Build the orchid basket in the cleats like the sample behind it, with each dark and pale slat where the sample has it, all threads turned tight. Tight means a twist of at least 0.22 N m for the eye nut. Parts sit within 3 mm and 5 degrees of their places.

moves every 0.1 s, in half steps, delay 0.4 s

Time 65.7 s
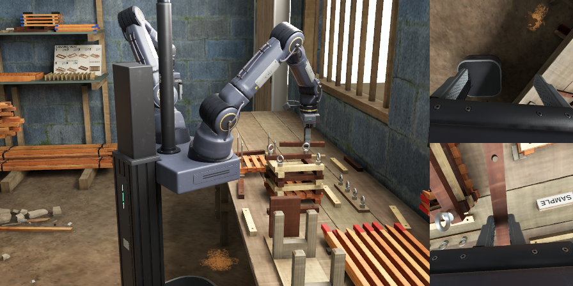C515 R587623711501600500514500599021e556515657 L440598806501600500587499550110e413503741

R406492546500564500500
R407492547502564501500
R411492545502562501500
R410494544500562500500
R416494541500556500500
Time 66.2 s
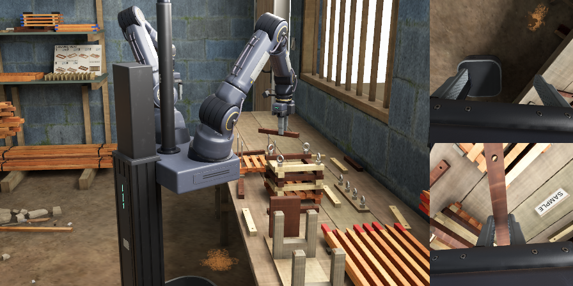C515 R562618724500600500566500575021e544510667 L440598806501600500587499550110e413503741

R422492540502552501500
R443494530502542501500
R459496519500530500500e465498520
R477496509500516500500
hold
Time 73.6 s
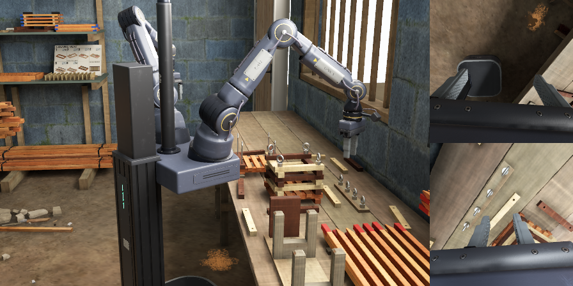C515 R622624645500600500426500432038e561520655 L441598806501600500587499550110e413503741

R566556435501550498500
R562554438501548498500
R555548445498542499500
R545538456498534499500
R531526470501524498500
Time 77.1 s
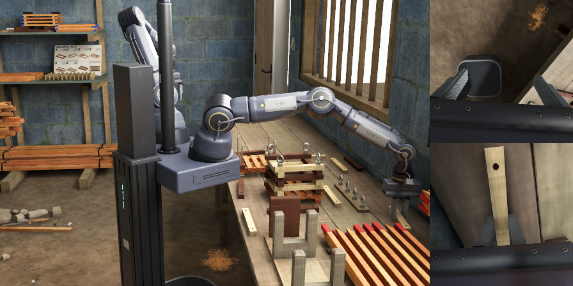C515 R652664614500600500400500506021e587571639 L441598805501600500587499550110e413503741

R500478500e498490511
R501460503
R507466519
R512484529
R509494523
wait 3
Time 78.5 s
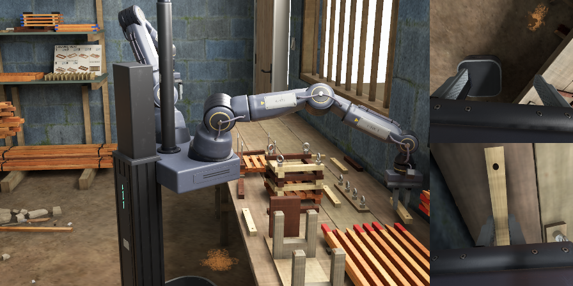C515 R655654618500600500400500506021e586565643 L441598805501600500587499550110e413503742

R490398508500498500500
R481404521500492500500
R459432545500482500500
R439462568500474500500e450420558
R429480580499470502500e445424560
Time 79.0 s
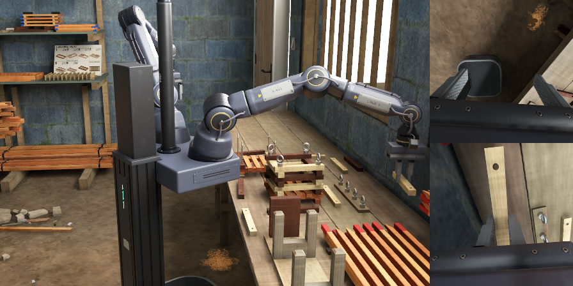C515 R654628619500600500400500506021e582549644 L441598805501600500587499550110e413503742

R428486582499468502500e441430547
R428486582500468500500
R429488580500468500500
R429486580500468500500
R430488579501470503500
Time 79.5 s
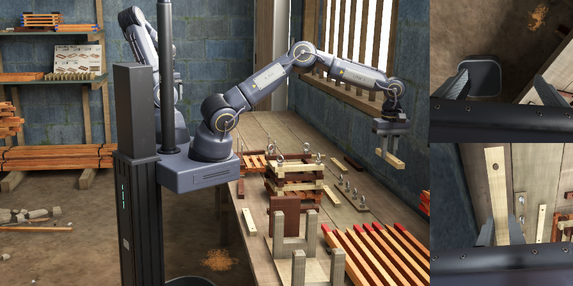C515 R641615634500600500401500485021e568528656 L441598806501600500587499550110e413503741

R430488579501470503500
R432488580500470500500
R432488580500470500500
R429492580502468501500
R431496577502468501500
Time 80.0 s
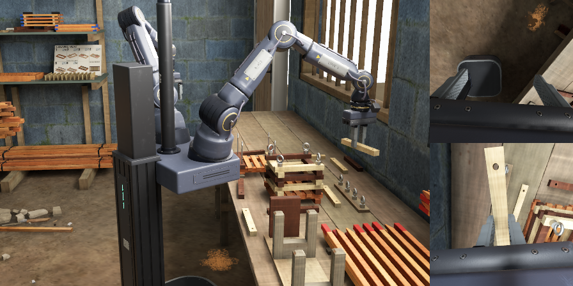C515 R622612657500600500410500456021e552514662 L441598806501600500587499550110e413503741

R430498579500468500500
R428498582500468500500e458486521
R429498580500470500500
R430498579500470500500
R429500580502468501500
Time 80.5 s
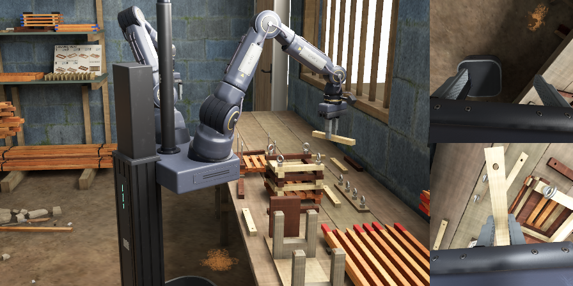C515 R603610679500600500427500432021e539506664 L441598806501600500587499550110e413503741

R429500580502468501500
R432502580500468500500
R433508578500470500500
R431514577500470500500
R432516575502470501500
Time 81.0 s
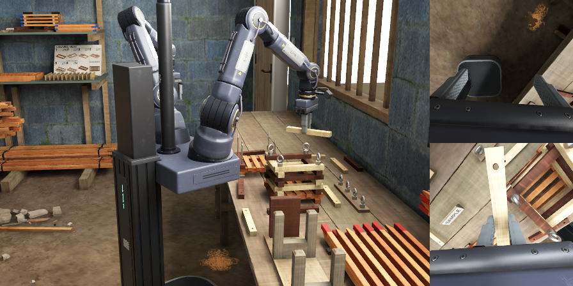C515 R583610701500600500451500413021e529504669 L440598806501600500587499550110e413503741

R431516577502470501500
R430518579502468501500
R431518577500468500500
R437516571500472500500
R440514566502474501500
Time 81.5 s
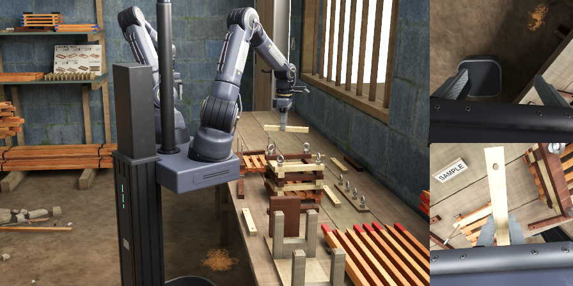C515 R564614723500600500478500402021e522506679 L440598806501600500587499550110e413503741

R457510548502480501500
R469506533500486500500
R483502515500492500500
R495500504
hold
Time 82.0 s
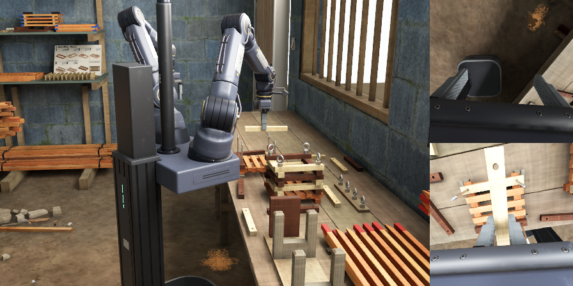C515 R547618743500600500505500400021e517511690 L440598806501600500587499550110e413503741

hold
hold
hold
R500498496
R502498494
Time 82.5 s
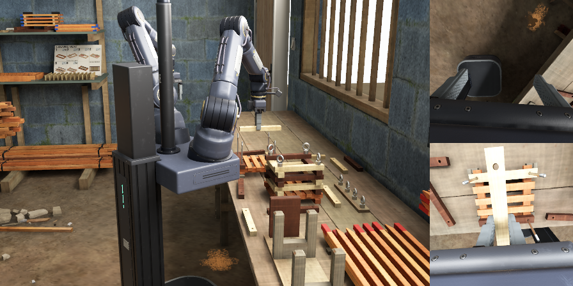C515 R544619747500600500510500401021e517512692 L440598806501600500587499550110e413503741

hold
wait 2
R494500513
R487504527
R478506541
R476506549
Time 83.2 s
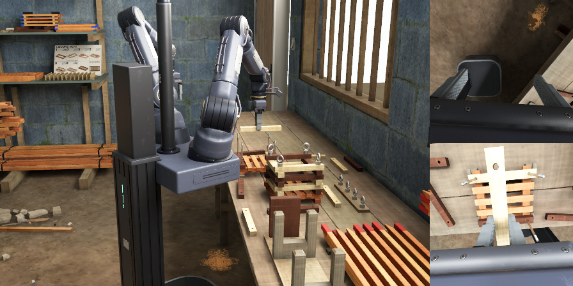C515 R544619746500600500510500401021e517512691 L440598806501600500587499550110e413503741

R477510547
R481512540503500499500
R486514525
R495516508
R500514500
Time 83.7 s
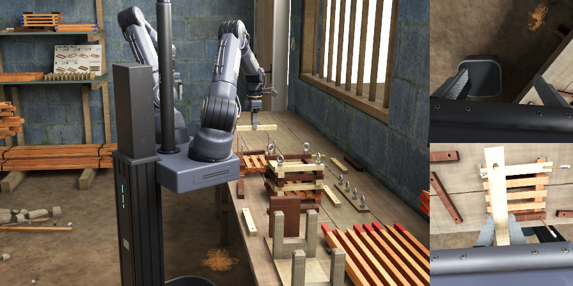C515 R539621758500600499510499401021e514518699 L440598806501600500587499550110e413503741

R501510498
R498512496e495508508
R498512496e493508510
R499506497
hold
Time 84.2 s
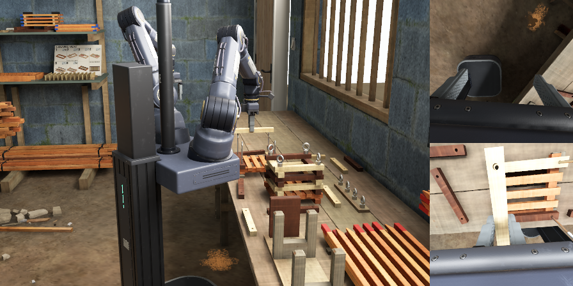C515 R538625762500600500510500401021e514521702 L440598806501600500587499550110e413503741

hold
hold
R499518497
R499540497
R499560497
R499568497
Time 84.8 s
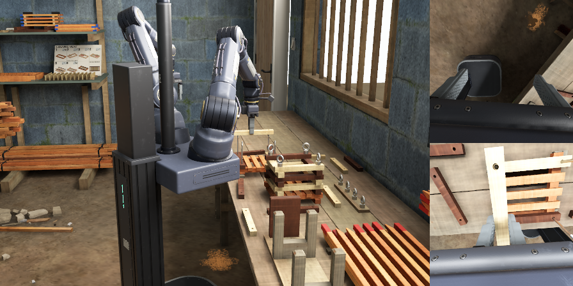C515 R537627761500600500510500401021e513522703 L440598806501600500587499550110e413503741

R499568497
R499560497
R499542497
R499528497500500500517
R499512497
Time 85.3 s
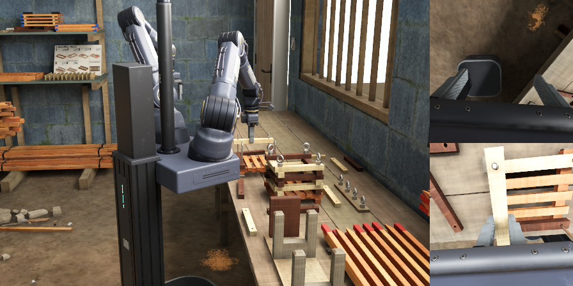C515 R537641761500600500510500401021e515530710 L440598806501600500587499550110e413503741

R499504497
hold
hold
hold
hold
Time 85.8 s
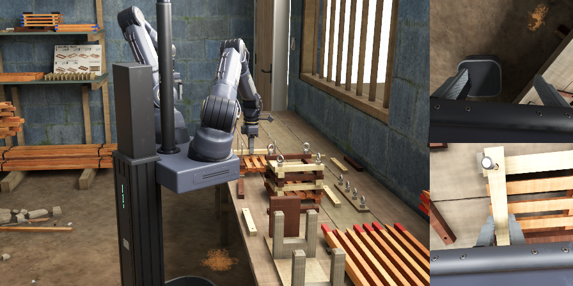C515 R537650761500600500510500401021e516534713 L440598806501600500587499550110e413503741

hold
R500472496 L511478498
R503446488500502500500 L527462496500502500500
R509436460500510500500 L555486493500506500500
R517436433500516500500 L584520495500510500460
R524442415500520500500 L600540496500510500460
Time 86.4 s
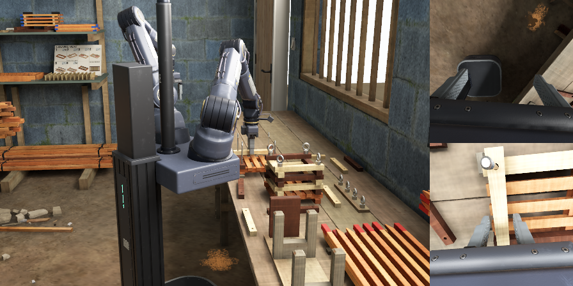C515 R537650761500600500510500401038e516532712 L441598806501600500587499550110e412503741

R526448408500522500500 L600544496500510500460
R526452405500522500500 L596544495501510498500
R525450402500522500500 L599544495501510498460
R526450400500522500500 L601546494501510498460
R526450400497524501500 L600546496501512498472
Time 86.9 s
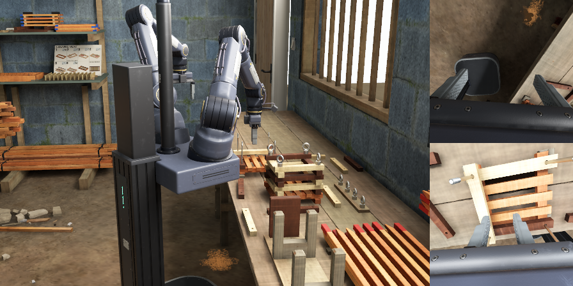C515 R542634747500600500498500400038e516516697 L461600806500600500590500544102e429501749

R526452400497524501500 L599546498501510498500
R527454403498522499500 L598544496501510498500
R525456402498522499500 L599544495501510498500
R527460399500524500500 L600544496501510498500
R530468395500524500500 L600544496500510500500
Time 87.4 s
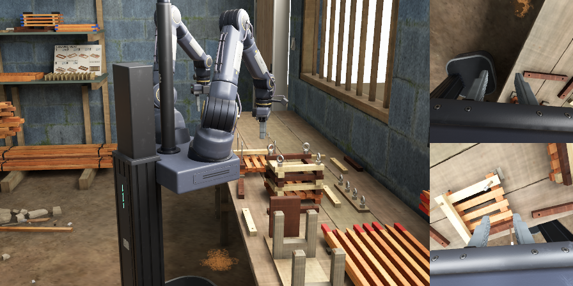C515 R549620720500600500476500403038e516503675 L488613805500600500594500534038e456504758

R528478394498524499500 L598544496500510500500
R528480394498524499500 L597544498501510498500
R531480394498524499500e502500413 L597544498501510498500
R531480394498524499500e505508401 L597544498500510500500
R527482399498524499500e518524369 L592542498500510500500
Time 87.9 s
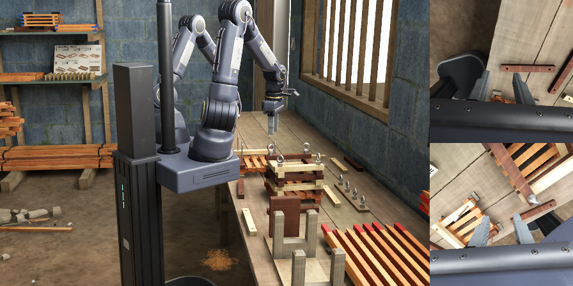C515 R557610693500600501455501411038e517497650 L515626805500600500597500525038e480514763

R525486406497522501500e533546345 L583538497501510498500
R523486413497520501500e527560355 L580536497501508498500
R525482409497522498500 L577536499501508498500
R525480402497524498500 L579538499501508498500
R528480394498526499500e465542425 L577534499501508498500
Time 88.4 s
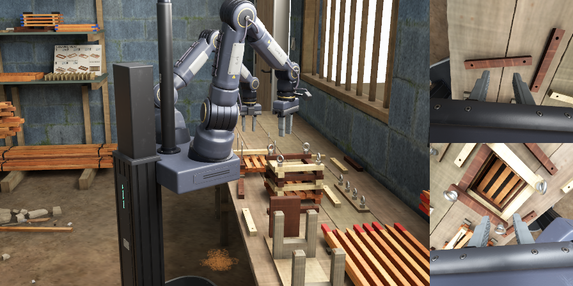C515 R565606666499600501437501423038e522503615 L542639804499600499599501516038e498531766

R531480394498526499500e463534443 L559526500501506498500
R530480395498524499500e464524460 L538518501499504497500
R525480402498522499500e469516475 L517508499
R522482414498520499500e476510485
R517486433498516499500e485506493
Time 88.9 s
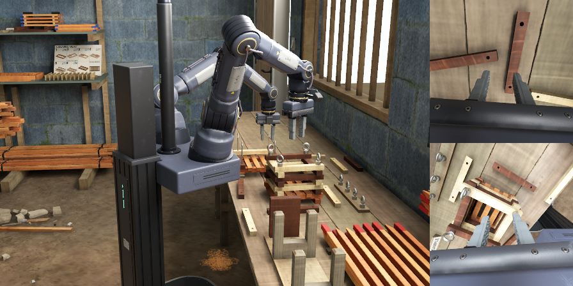C515 R572602640499600501421500438038e516517590 L563649804499600500600501509038e510549766

R510490454498512499500e492504497
R504494479
hold
hold
hold
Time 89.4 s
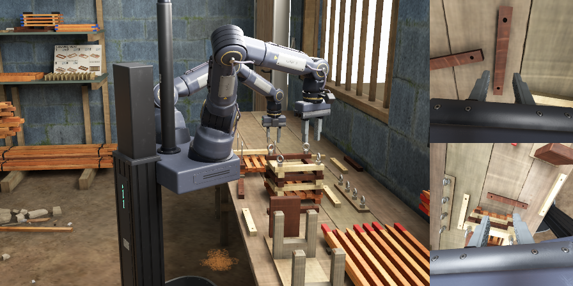C515 R579598618500600501412500453038e510520585 L567651804500600500600500507038e511551766

hold
hold
R495498504 L496498502
hold
R495498504
L496498500
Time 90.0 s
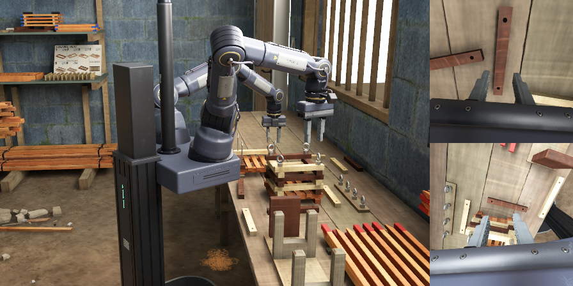C515 R579598616500600500411500455038e510520585 L567650804500600500600500507038e511551766

hold
hold
L500512493
L500528486500502500500
L498542484
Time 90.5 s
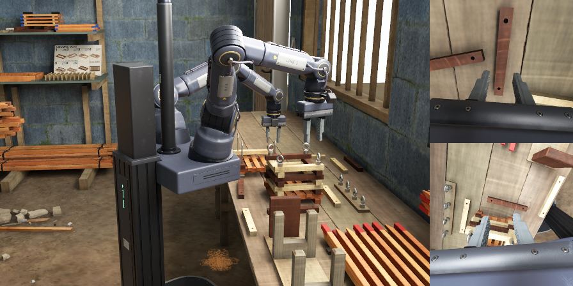C515 R579598617500600500411500455038e509520585 L567650804500600500600500507038e511551766

L496548488
L497544493
L497532498
L497516501
L497504501
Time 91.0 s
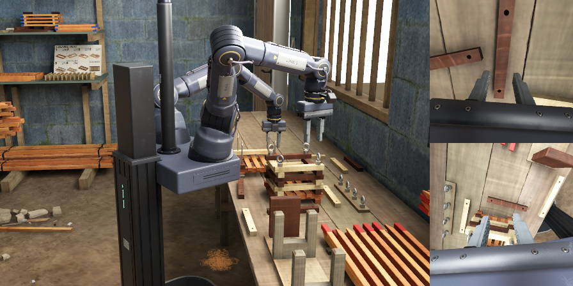C515 R579598617500600500411500455038e509520585 L567659801500600500600500506038e513555766

hold
hold
L497498501500500500462
hold
hold
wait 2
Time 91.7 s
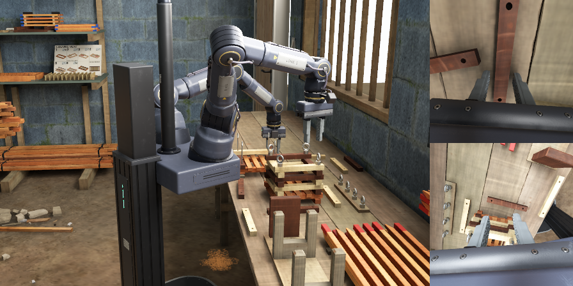C515 R579598617500600500411500455038e509520585 L567664801500600500600500506038e514558766

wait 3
L498474499
L496446495500502500500
L493422486500510500500
L487412475500516500500
L484402466500522500500
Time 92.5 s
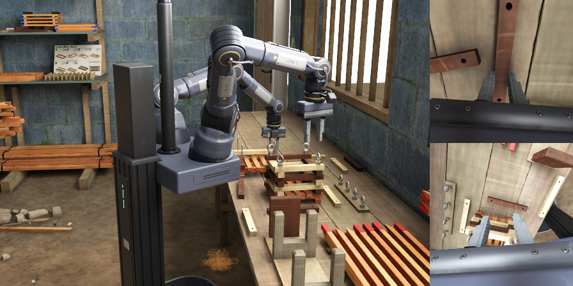C515 R579598617500600500411500455038e509520585 L566663801500600500600500507021e513557766

L480400461500526500500
L479404458500526500500
L479408455502528501500
L473422442499538502500
L466440428499548502500
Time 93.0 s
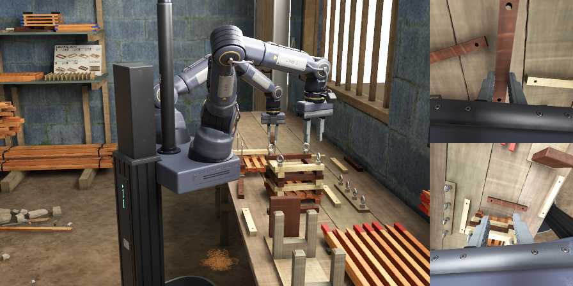C515 R579598617500600500411500455038e509520585 L564640795501600500600499492021e506536760

L460466415500556500500
L458486404500562500500
L457498401500564500500
L458500404499564502500
L455500400499566502500
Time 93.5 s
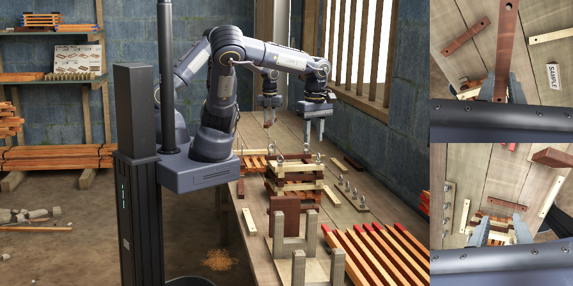C515 R579598617500600500411500455038e510520585 L557620778500600500591500458021e494518752

L456500402500564500500
L460498410500558500500
L462498416500554500500
L469498434500544500500
L477498454499530502500
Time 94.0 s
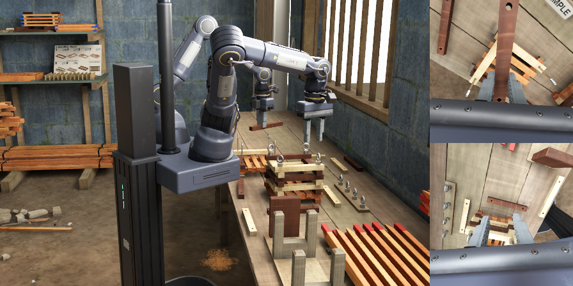C515 R579598617500600500411500455038e510520585 L546619751500600500549500413021e485510746

L487500475499516502500
L494500494
hold
hold
L495502490
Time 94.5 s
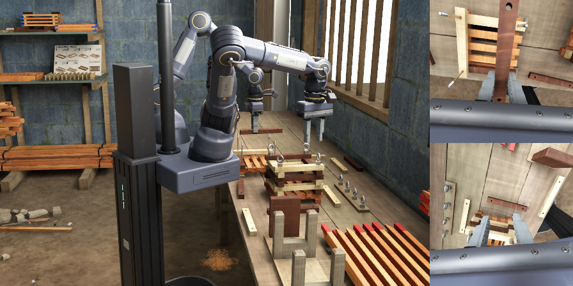C515 R579598617500600500411500455038e510520585 L539619733500600501510501401021e482507742

L491508477
L487514472
L487518475498500499500
L491518485
L494516494
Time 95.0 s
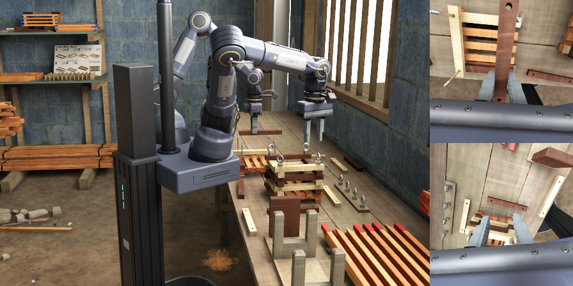C515 R579598617500600500411500455038e510520585 L538620730500600500510501400021e483507741

L497512501
L497510501
L497510501
L497512501
hold
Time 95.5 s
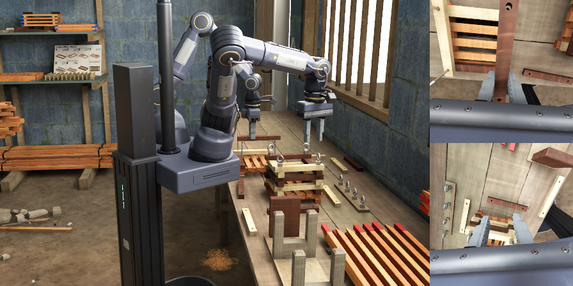C515 R579598617500600500411500455038e510520585 L537625726500600500510500400021e485508740

L497502501
hold
hold
L497518501
L497540501
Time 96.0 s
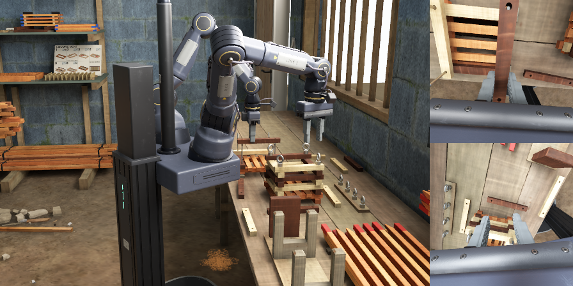C515 R579598617500600500411500455038e510520585 L537627726500600500510500400021e487509739

L499558502
L499570502
L497568501
L497558501
L497542501
L497528501501500498517
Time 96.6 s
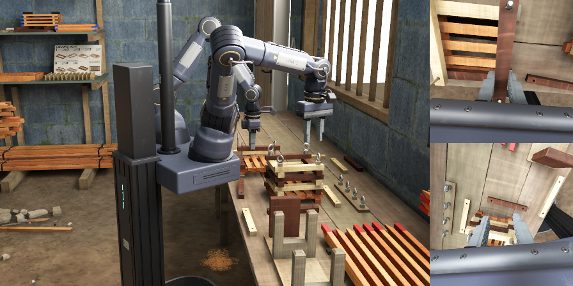C515 R579598617500600500411500455038e510520585 L537640726500600500510500400021e496515738

L498514499
hold
hold
hold
L497498501
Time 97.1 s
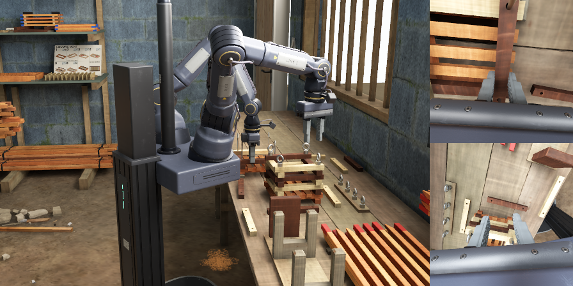C515 R579598617500600500411500455038e510520585 L537650726500600500510500400021e503521736

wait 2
L497474501
L497444501
L497418501
L497406501
L498400499
